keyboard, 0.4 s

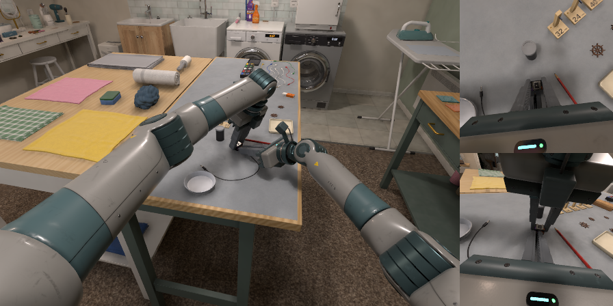R 50 511 712, -64 41 65, 71 0 70, 6. L 24 510 750, -25 94 25, 70 0 71, 29. Camera 529, 0 59 80, 100 0 0

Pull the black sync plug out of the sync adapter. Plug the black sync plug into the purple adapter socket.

R> a4 w5 x6 L> d1 s1 x29
